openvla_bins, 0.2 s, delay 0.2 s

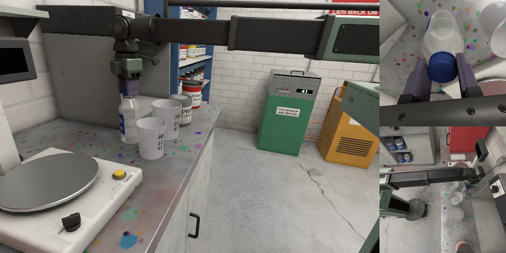R -201 -118 657, -6 92 39, 74 30 -61, 37. Base. Camera 343, 5 -92 -40

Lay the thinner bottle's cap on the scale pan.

127 128 128 133 46 92 0 128 128 128
